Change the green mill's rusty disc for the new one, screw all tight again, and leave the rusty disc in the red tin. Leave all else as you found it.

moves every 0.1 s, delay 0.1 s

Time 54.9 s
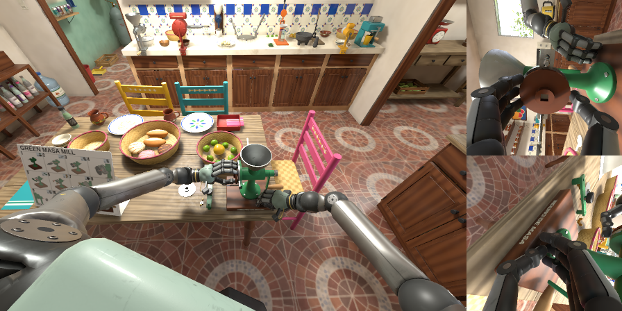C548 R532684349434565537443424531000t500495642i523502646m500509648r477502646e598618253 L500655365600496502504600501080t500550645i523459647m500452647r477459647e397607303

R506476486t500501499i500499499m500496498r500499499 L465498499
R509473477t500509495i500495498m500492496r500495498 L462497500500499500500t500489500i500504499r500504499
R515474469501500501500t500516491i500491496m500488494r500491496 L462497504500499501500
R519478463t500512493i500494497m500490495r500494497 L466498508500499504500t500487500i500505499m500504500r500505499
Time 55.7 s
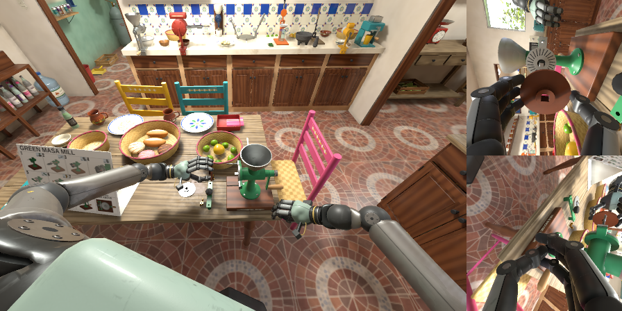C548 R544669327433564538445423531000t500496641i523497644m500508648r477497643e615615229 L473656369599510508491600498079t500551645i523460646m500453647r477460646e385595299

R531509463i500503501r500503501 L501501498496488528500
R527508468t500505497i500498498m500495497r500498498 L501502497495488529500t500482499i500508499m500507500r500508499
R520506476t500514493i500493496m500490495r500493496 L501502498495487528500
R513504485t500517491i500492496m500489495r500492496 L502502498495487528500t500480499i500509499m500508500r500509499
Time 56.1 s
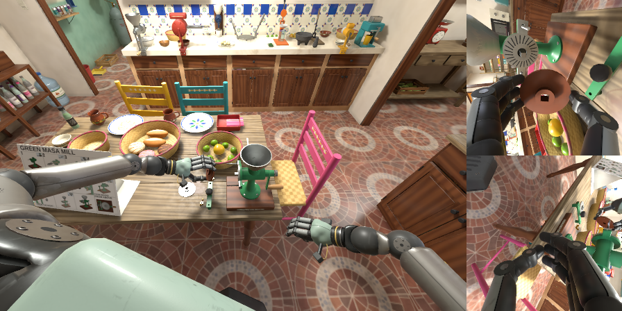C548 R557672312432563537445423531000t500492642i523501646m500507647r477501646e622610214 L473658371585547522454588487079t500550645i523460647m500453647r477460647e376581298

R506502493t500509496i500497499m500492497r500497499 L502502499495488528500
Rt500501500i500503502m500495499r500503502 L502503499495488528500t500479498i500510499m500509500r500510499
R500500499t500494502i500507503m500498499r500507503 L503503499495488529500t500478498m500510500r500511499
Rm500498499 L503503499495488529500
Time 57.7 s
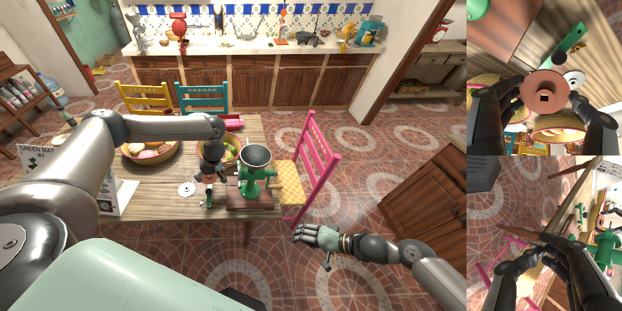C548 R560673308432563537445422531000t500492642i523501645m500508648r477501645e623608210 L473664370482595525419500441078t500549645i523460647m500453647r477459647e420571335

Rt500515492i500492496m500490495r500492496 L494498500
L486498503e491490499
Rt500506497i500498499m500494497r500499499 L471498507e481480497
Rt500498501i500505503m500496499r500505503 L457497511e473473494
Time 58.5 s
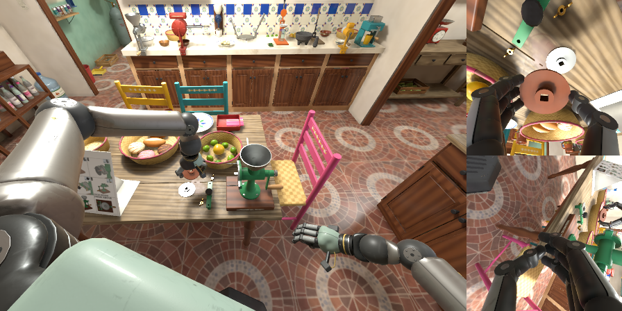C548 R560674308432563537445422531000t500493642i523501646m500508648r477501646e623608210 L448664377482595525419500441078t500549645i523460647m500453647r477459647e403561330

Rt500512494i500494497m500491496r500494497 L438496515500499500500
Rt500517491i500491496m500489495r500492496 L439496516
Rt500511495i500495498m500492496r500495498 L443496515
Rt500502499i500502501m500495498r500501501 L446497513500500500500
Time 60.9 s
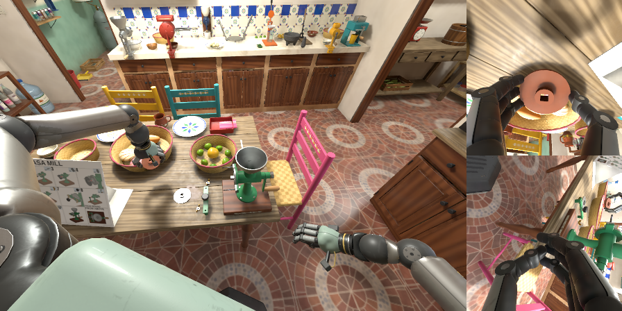C547 R560674309432563537445422531000t500494641i523499645m500508648r477499644e624608213 L402662391482595525419500441078t500549645i523460647m500453647r477459647e382560312

Rt500499501i500501501m500498500r500501501 B533547438
Rt500508496i500496498m500493497r500496498 B536550433
Rt500516492i500492496m500489494r500492496 B539553428
Rt500517492i500492496m500489495r500492496 B539554427
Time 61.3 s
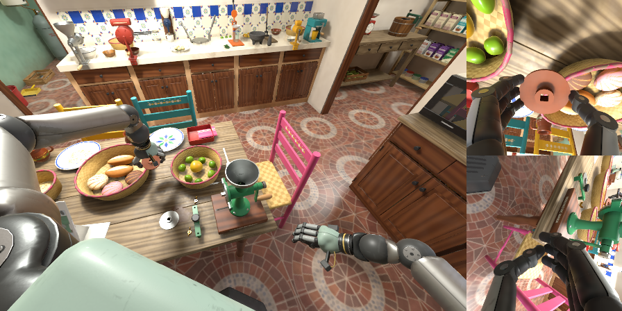C548 R560674309432563537445423531000t500493641i523500645m500506648r477500645e626608212 L402663390482595525419500441078t500549645i523460647m500453647r477459647e383560309

Rt500510496i500497499m500491496r500497499 B538553428
Rt500501500i500503502m500494498r500503502 B537552430
Rt500494503i500508504m500497499r500508504 B534547437
Rt500493502i500507503 B530543443
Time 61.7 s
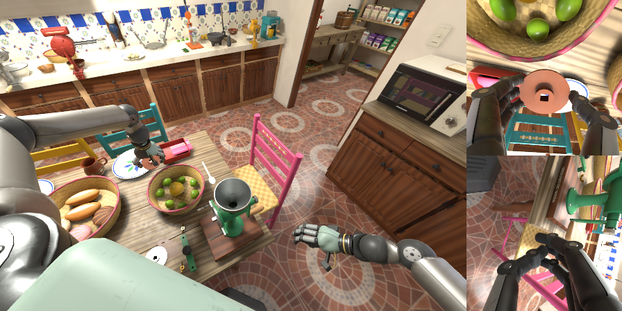C548 R561674308432563537445423531000t500497641i523496644m500508648r477496643e627608211 L402663390482595524419500441078t500549645i523460647m500453647r477459647e384560308

Rm500498499 B525536452
Rm500498499 B519529462
Rt500504498i500498499m500495498r500498499 B514521473
Rt500512494i500494497m500491496r500494497 B507511486
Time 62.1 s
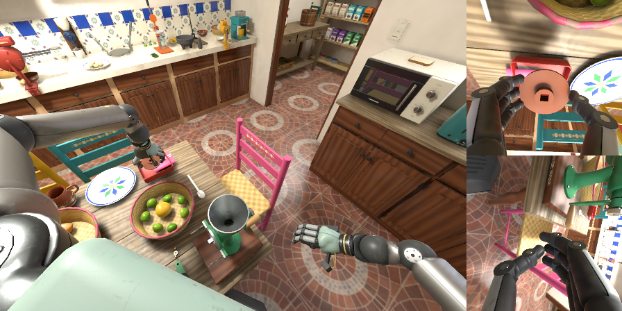C548 R561674307432563537445423531000t500491642i523502646m500507648r477502646e625608209 L402663389482595524419500441078t500549645i523460647m500453647r477459647e383560311

Rt500517491i500491496m500489495r500491496
Rt500512493i500494497m500491496r500494497
Rt500504498i500501500m500494498r500501500
Rt500496501i500506502m500497499r500506502
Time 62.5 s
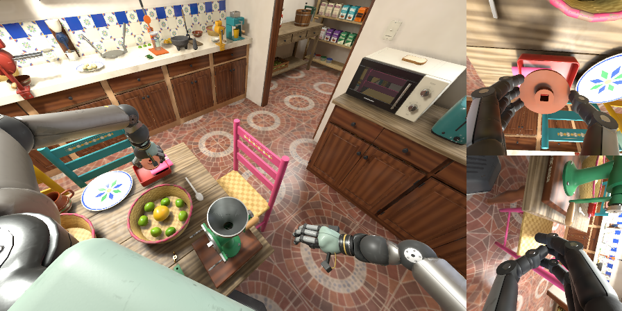C548 R560674308432563537445422531000t500497640i523495642m500508648r477495642e624608210 L402662390482595525419500441078t500549645i523460647m500453647r477459647e383560314

Rt500493503i500508504m500498500r500508504
Rr500505503
Rt500497501
Rt500505498i500497499m500495498r500497499
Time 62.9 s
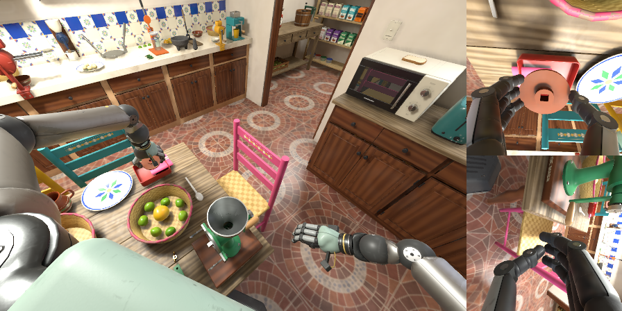C548 R560674308432563537445423531000t500492642i523502646m500507648r477502646e624608210 L402663390482595524419500441078t500549645i523460647m500453647r477459647e383560314

Rt500514493i500493496m500490495r500493496
Rt500517491i500491495m500489494r500491495
Rt500512494i500495497m500491496r500495497 L499501500
Rt500503499i500501501m500493498r500501501 L496505503
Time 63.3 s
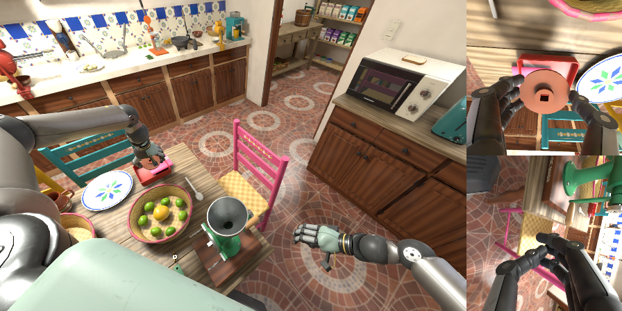C548 R560674308432563537445423531000t500497640i523495642m500508648r477495642e624608211 L402663390482595525419500441078t500549645i523460647m500453647r477459647e383560314

Rt500496502i500506503m500496499r500507503 L491511506500499500500
Rt500493503i500507504m500498500r500508504 L486518511
Rm500498499 L483525513501499500500
Ri500503501 L484530513501499500500
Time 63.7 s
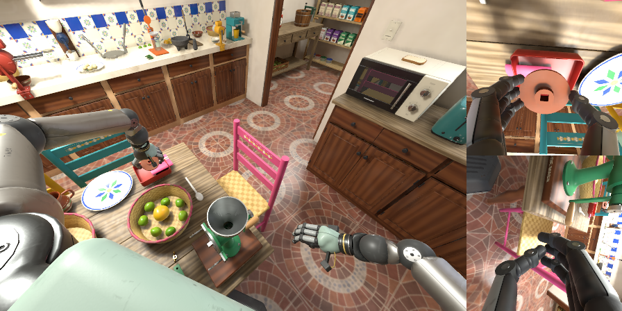C548 R560674308432563537445423531000t500493642i523500645m500508648r477501645e624608211 L397670394482595524420500440078t500549645i523460647m500453647r477459647e385562316

Rt500501499i500500499m500496498r500499499 L487530509
Rt500510495i500495498m500493497r500495498 L492529505
Rt500517491i500492496m500489495r500491496 L497524502
Rt500513493i500494497m500491496r500494497 L500519500
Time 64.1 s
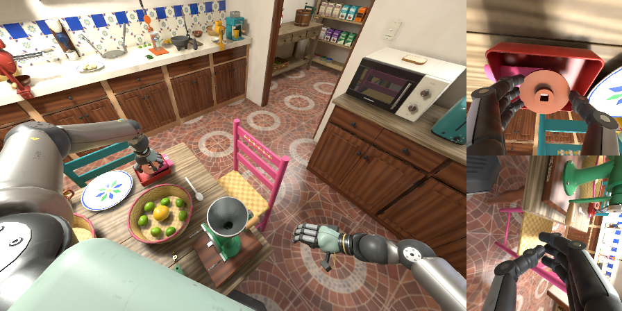C548 R560674308432563537445423531000t500494641i523499645m500506647r477500645e624608210 L392684398482595524421500439078t500549645i523460647m500453647r477459647e392570320

Rt500504498i500500499m500494498r500499500 L501512499
Rt500496501i500506502m500497499r500506502 L501506498
Rt500493502i500507503m500498499r500507503 L500501498t500488500i500506500m500506500r500506500
Ri500505503 Lt500499500i500501500m500500501r500500501
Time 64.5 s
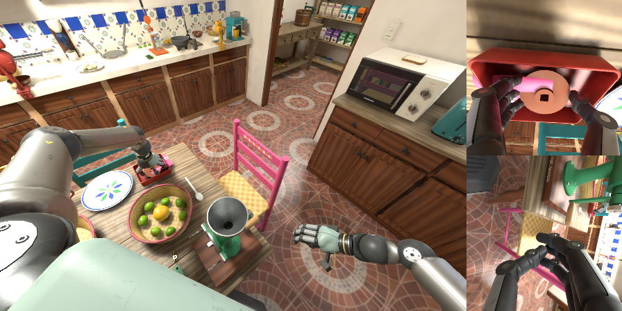C548 R560674308432563537445423531000t500495641i523498644m500508648r477498644e624608210 L392689398482595524421500439078t500549645i523460647m500453647r477459647e395574322

Rm500498500 L500498499t500501500i500499500m500499500r500499500
Rt500505498i500498499m500495498r500498499
Rt500514494i500493497m500491496r500493497 L501498499t500501500i500499500m500499500r500499500
Rt500493502i500502501m500501500r500503501 Lt500502500i500496500m500497500r500495500
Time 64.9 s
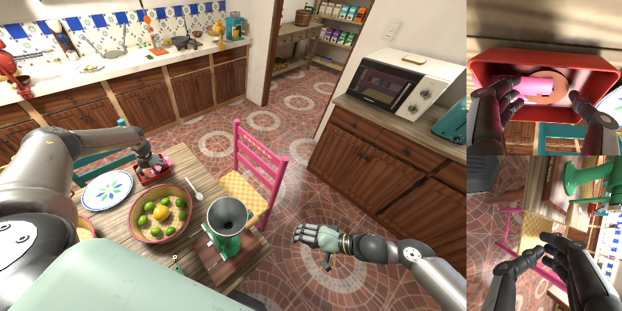C548 R560674308432563537445423531000t500492641i523501645m500506647r477501645e624608210 L392689398482595525421500439081t500551645i523459647m500452647r477458647e395574322

Rt500494503 Lt500505500i500489500m500493500r500490500
Lt500505500i500489500r500490499
Rt500496502m500499500 Lt500503500m500496499
Rt500499501 Lm500500499
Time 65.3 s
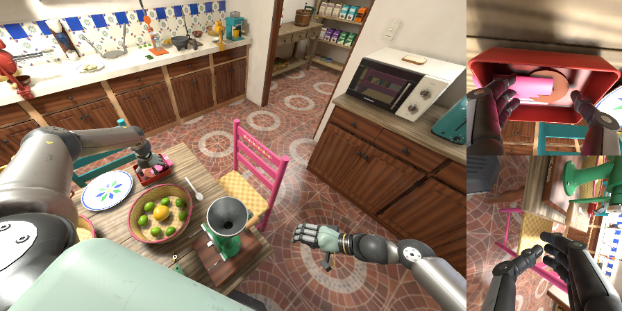C548 R560674308432563537445423531001t500489643i523503646m500507648r477503646e624608210 L392689398482595525421500439090t500554645i523449647m500446647r477449647e395574322

Rt500500501m500498500
Lm500501500
Rt500502500 L500495499
Rt500502500m500499499 L501489499
Rt500503500 L502478496
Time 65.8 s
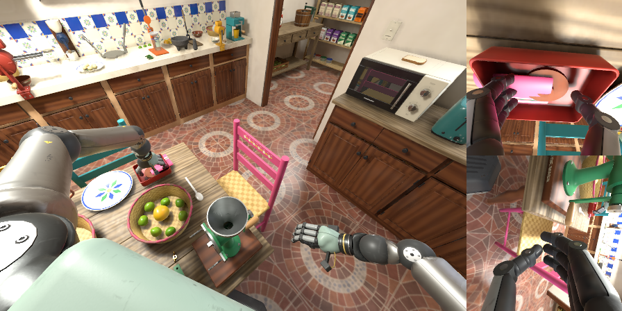C548 R560674308432563537445423531000t500489644i523503646m500505648r477504646e624608210 L392688398482595525421500439090t500554645i523447647m500447647r477447646e395574322

L505467493e487479495
Rt500503501m500499499 L508459488
Rt500503500 L512456483
Rt500504500 L513461481
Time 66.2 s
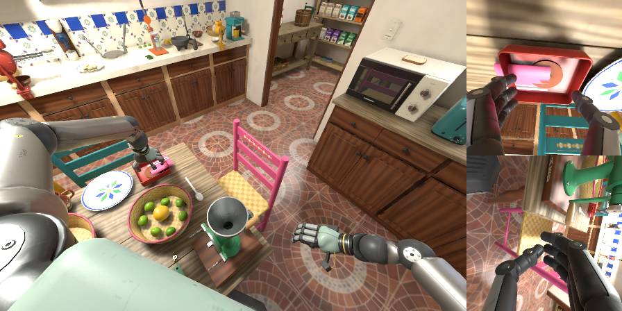C548 R560674308432563537445423531000t500491645i523503646m500506647r477504646e624608210 L395674395482595525421501439090t500555645i523447647m500447647r477447646e388566318

Rt500507497i500497499m500494498r500496499 L513469483
Rt500502499i500499500m500496499r500498500 L509480488
L504490495
Rt500501499
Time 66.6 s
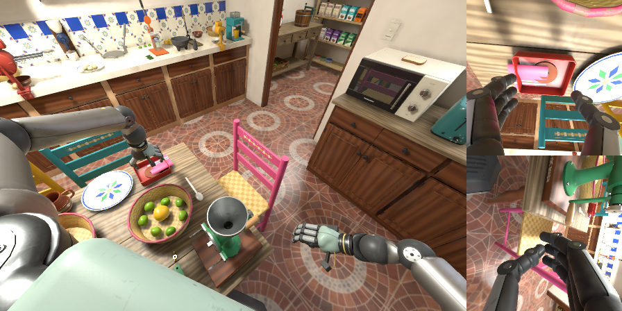C548 R560674308432563537445422531000t500492644i523502646m500507647r477502646e624608211 L399663389481595525420500439090t500555645i523447647m500447647r477447646e382560313

hold
hold
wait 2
L500500498500499500500
hold
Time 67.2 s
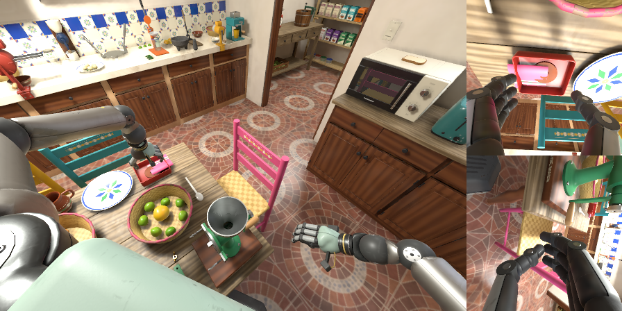C548 R560674308432563537445423531000t500492644i523502646m500506647r477502646e624608211 L399662389481595525420500439090t500555645i523447647m500447647r477447646e382560313

hold
hold
B499498503
B495491511
B490482522
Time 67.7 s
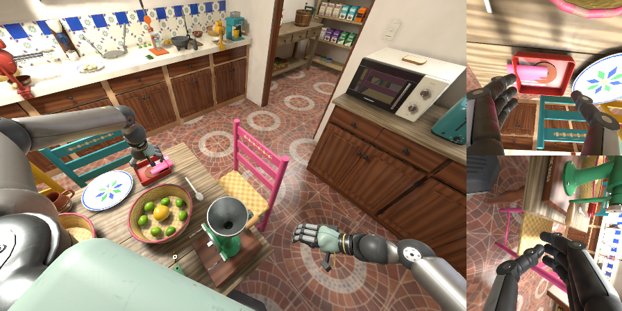C548 R560674308432563537445423531000t500492644i523502646m500506647r477502646e624608210 L399663389481595524421500439090t500555645i523447647m500447647r477447646e382560312

B484472533
B480462544
B476455553
B473449560
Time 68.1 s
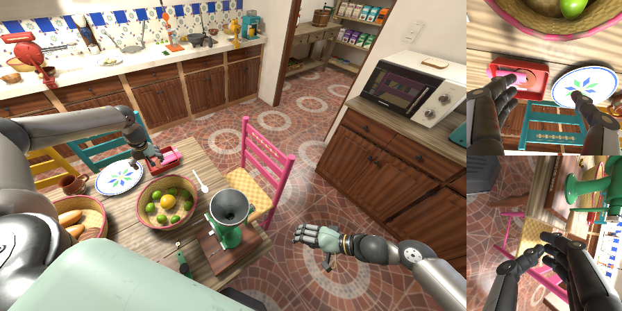C548 R561674307432563537445423531000t500492644i523502646m500506647r477502646e625608209 L399663388481595524421500439090t500555645i523447647m500447647r477447646e382560311

B471444566
B471440570
B470440572
B470442569
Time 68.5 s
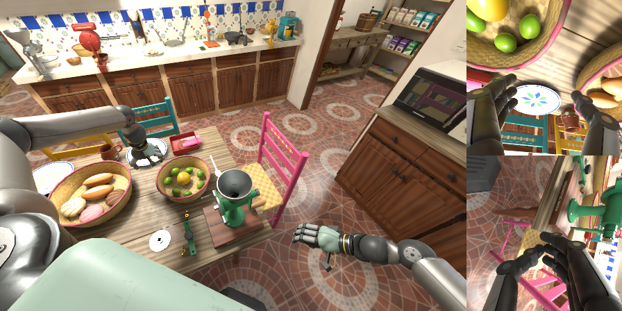C548 R561674308432563537445423531000t500492644i523502646m500506647r477502646e625608210 L399663389481595524421500439090t500555645i523447647m500447647r477447646e383560313

B472444566
B473447563
B476453556
B479461547
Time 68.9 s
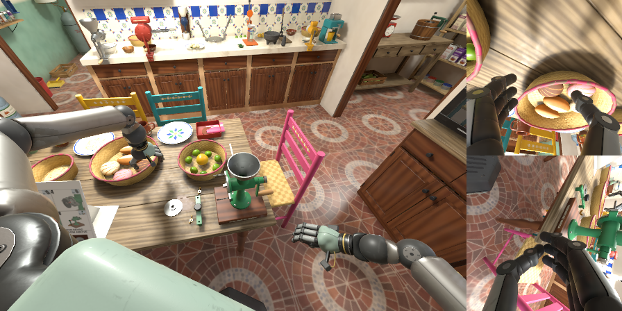C548 R560674309432563537445423531000t500492644i523502646m500506647r477502646e624608211 L399663390481595524421500439090t500555645i523447647m500447647r477447646e382560314

B484470536
B488479526
B494489513
hold
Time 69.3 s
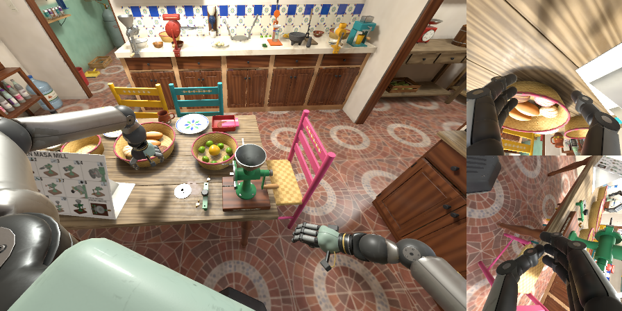C547 R560674309432563537445422531000t500492644i523502646m500506647r477502646e623608212 L399662390481595525421500439090t500555645i523447647m500447647r477447646e381560314

hold
hold
hold
hold
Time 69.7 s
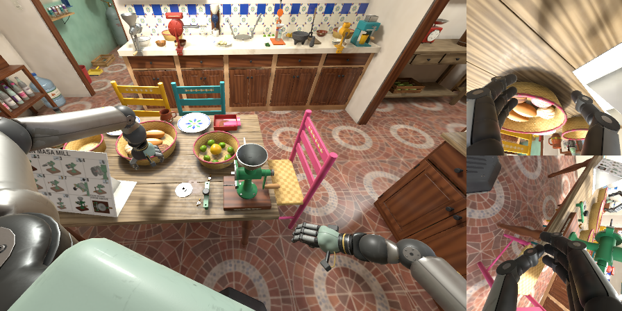C548 R560674308432563537445423531000t500492644i523502646m500506647r477502646e624608210 L399663389481595524421500439090t500555645i523447647m500447647r477447646e382560312

hold
hold
hold
hold
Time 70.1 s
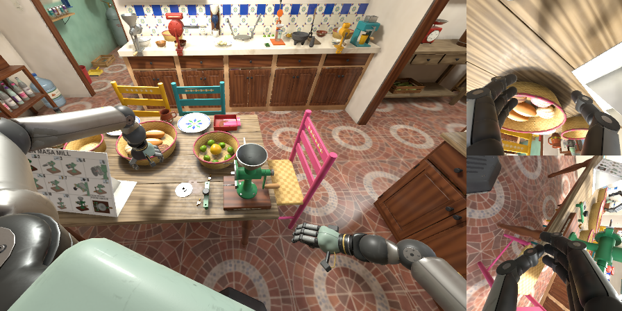C548 R560674308432563537445423531000t500492644i523502646m500506647r477502646e624608211 L399663389481595524421500439090t500555645i523447647m500447647r477447646e382560313

hold
Lt500501500i500497500m500499500r500497500
Lt500506501i500484499m500494501r500487499
Lt500510502i500470494m500487501r500467493
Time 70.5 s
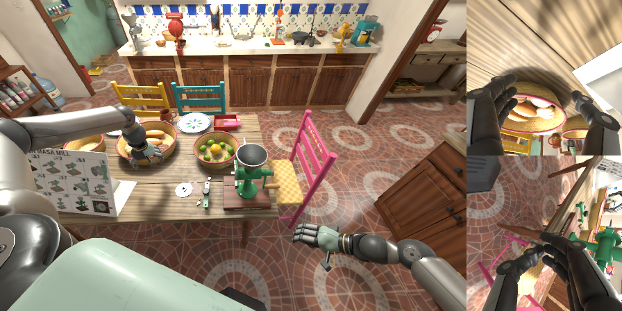C548 R560674308432563537445423531000t500492644i523502646m500506647r477502646e624608211 L399663389481595524421500439091t500555645i523446647m500446647r477446647e382560313

Lt500518500i500459487m500482500r500461488
Lt500514500i500466485m500485499r500468487
Li500478487r500481489
Lt500506499i500490492
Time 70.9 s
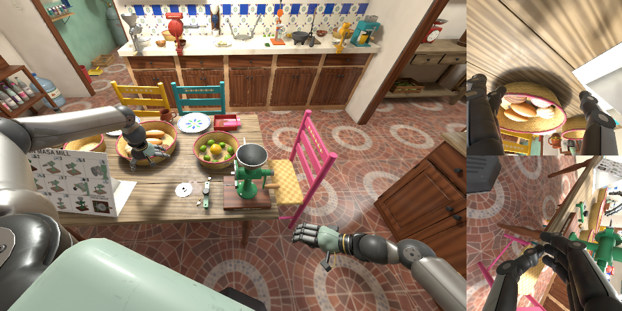C548 R560674308432563537445423531000t500492644i523502646m500506647r477502646e624608211 L399663389481595524421500439126t500571646i523404635m500427647r477406636e382560313

Li500496496r500495496
Lr500496497
L503499498t500497499m500504500
L507500496499499499500t500493500m500508500r500498498
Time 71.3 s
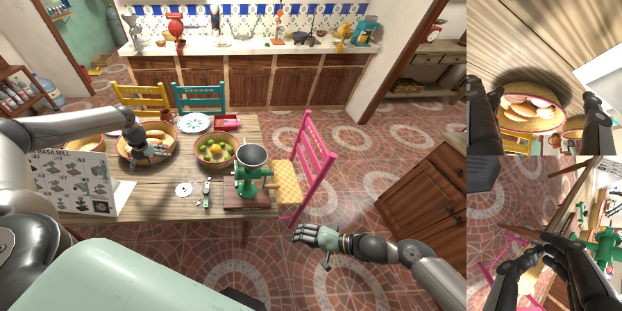C548 R560674308432563537445423531000t500492644i523502646m500506647r477502646e624608211 L399663389481595524421500439126t500575645i523401632m500426646r477399630e382560313

L514501493498498498500t500490500m500510500
L522502489496498497500t500489500m500510500
L528504486495497496500t500491500m500510500
L532505484495496495500t500492500m500511500
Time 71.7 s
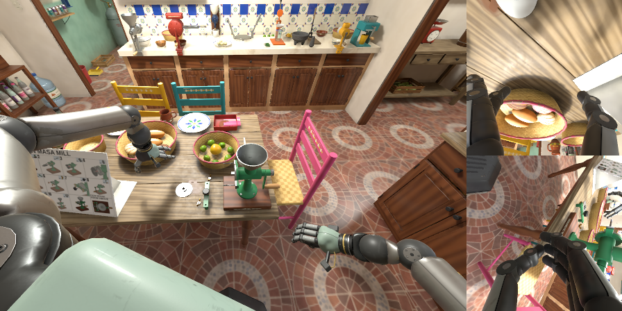C548 R560674308432563537445423531000t500492644i523502646m500506647r477502646e624608211 L406664386484597520423500437109t500564646i523402633m500438647r477398629e383561314

L534505483494496494500t500494499m500512500
L535505483494496494500t500494499m500512500
L535505483494496495500t500494499m500512498
L535505484494496495500t500493500m500511493e514503512
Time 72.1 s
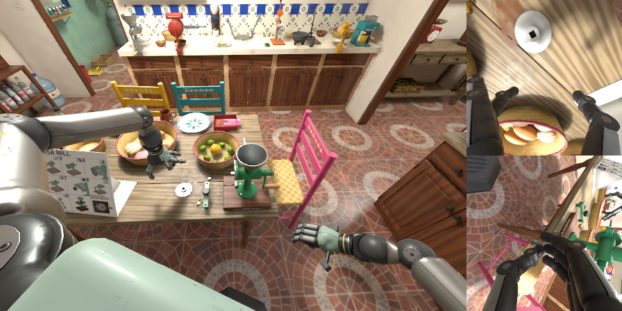C548 R560674308432563537445423531000t500492644i523502646m500506647r477502646e624608211 L420667379491599511427501432088t500557645i523402633m500451647r477398629e387562318

L534508484494496495500t500492500m500511489e514504511
L531511485495497495500t500491500m500511486e513505510
L524518488496497496500t500491497m500510490e512508508
L516524491497498497500t500490493m500504494e512512507
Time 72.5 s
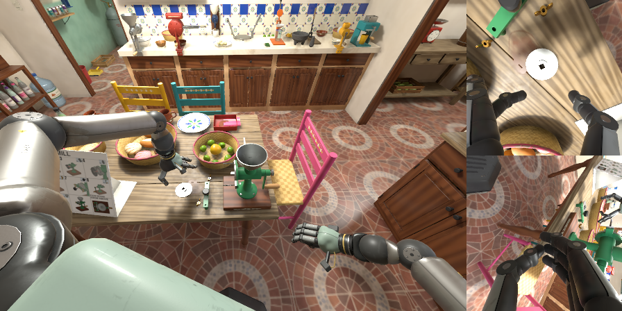C548 R560674308432563537445422531000t500492644i523502646m500506647r477502646e623608211 L435671372498600502430500428064t500549645i523402633m500467634r477398629e392564322

L508526495t500491490m500503498
L503522497t500491488
L501514498t500491489
L500505499t500493497i500496496m500504499
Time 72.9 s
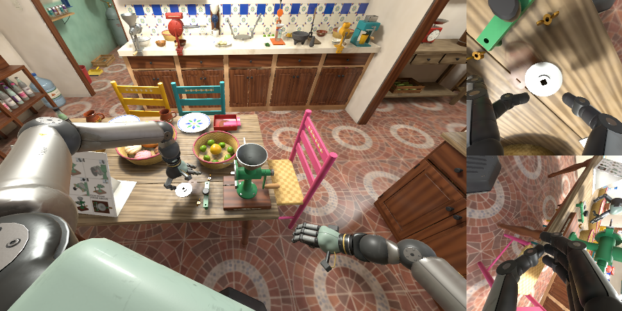C548 R560674308432563537445423531000t500492644i523502646m500506647r477502646e624608210 L438682370499600500431500427048t500536634i523402633m500470631r477398629e396569324

Lt500493502i500498498m500515495r500501502
Lt500503502i500496496m500499500r500499500
Lt500500497m500496501
Lt500500496
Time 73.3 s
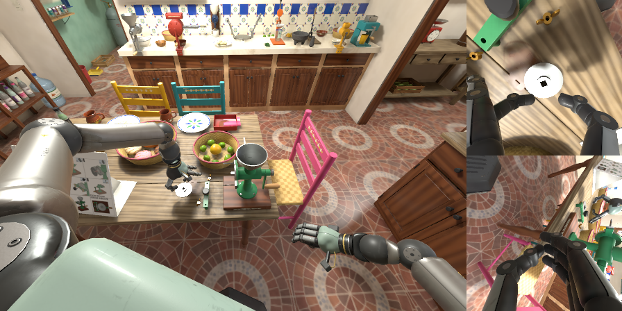C548 R560674308432563537445423531000t500492644i523502646m500506647r477502646e624608211 L438682370500600500431500427037t500532632i523403634m500477629r477397629e396570324

hold
Lt500499499
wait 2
L500502499500496500500
L501507499500492499500
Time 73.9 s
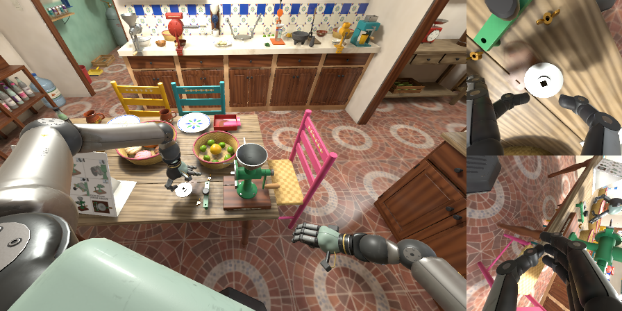C548 R560674308432563537445423531000t500492644i523502646m500506647r477502646e624608211 L438682371500600500432500427042t500531629i523403634m500471630r477397629e396570324

L501514499500489499500
L501518499500487500500
L501519499500490500500
L501518500500494500500
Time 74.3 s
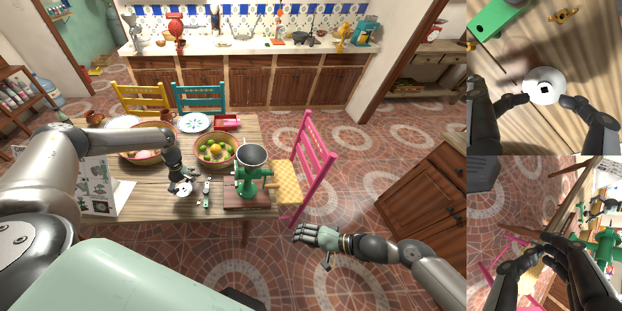C548 R560674308432563537445423531000t500492644i523502646m500506647r477502646e624608211 L438689371500600500445500416042t500531629i523403634m500471630r477397629e398573325

L500512499501497500500
L500507499
L500503499
L500500499500500500500
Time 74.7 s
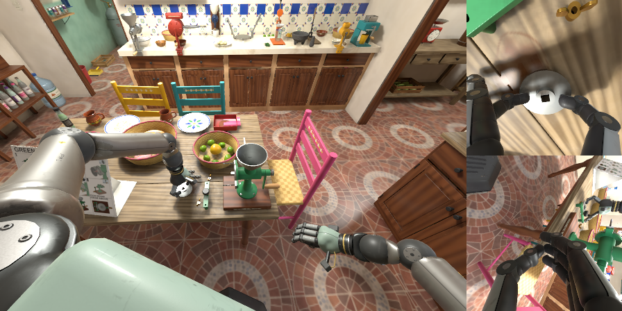C548 R560674308432563537445423531000t500492644i523502646m500506647r477502646e624608210 L439694371500600500449500414042t500531629i523403634m500471630r477397629e400577325

L500499499
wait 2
L500500499
L500501499
L500502499
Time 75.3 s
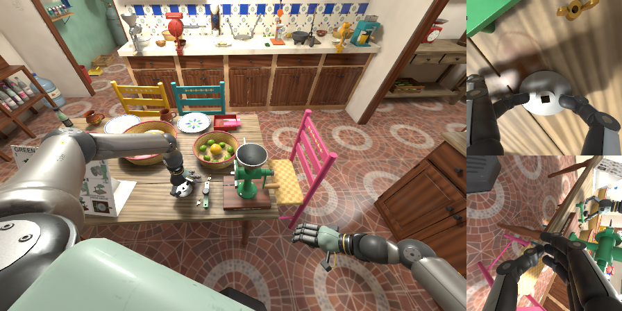C548 R560674308432563537445423531000t500492644i523502646m500506647r477502646e624608211 L439695371500600500449500414042t500531629i523403634m500471630r477397629e401577325

hold
Lm500500501
L500502499t500498500m500501501
Lt500494500m500504501
Lm500504501
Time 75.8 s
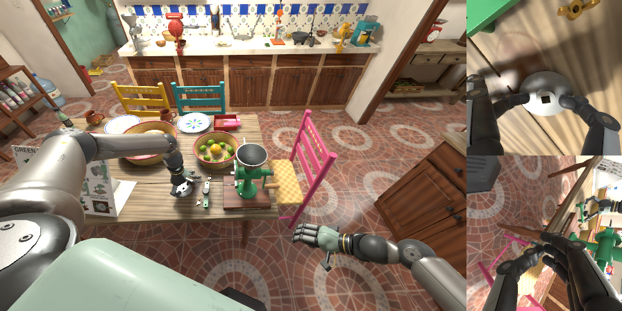C548 R560674308432563537445422531000t500492644i523502646m500506647r477502646e624608211 L439695371500600500449500414041t500530629i523403634m500472630r477397629e401577325

Lm500504501
Lm500504501
Lt500503501m500504501
Lm500504501
